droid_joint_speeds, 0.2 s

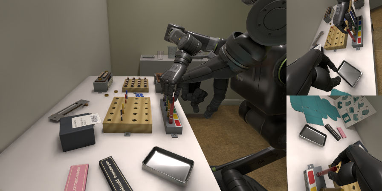R joints 115 22 -96 120 71 -61 60, 409 60 144, 1 -1 -100, 69 72 0, 2, tips 16 34 124, 16 59 125, 7 44 66, -10 41 58, -21 40 52. L joints 80 83 -43 120 112 -79 -15, 386 300 224, 0 0 -100, -58 81 0, 6, tips 15 -32 124, 15 -61 125, 6 -44 74, -10 -40 66, -21 -39 60. Torso joints 180. Base. Camera 522 641 402, 1 -92 -39, -100 -1 1

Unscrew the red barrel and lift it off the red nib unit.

[-0.24, 0.19, 0.15, -0.39, 1.08, 0.55, -2.42, 1.00, 0.000, 0.000, 0.000, 0.000, 0.000, 0.000, 0.000, 0.000, -0.008, 0.000, 0.000, 0.000, 0.000, 0.000, 0.000, 0.00, 0.00, 0.00, 0.00, 0.00, 0.00, 0.00, 0.94, 0.000, 0.000, 0.000, 0.000, 0.000, 0.000, 0.000, 0.000, 0.000, 0.000, 0.000, 0.000, 0.000, 0.000, 0.000, -0.001, 0.000, 0.000, 0.00]
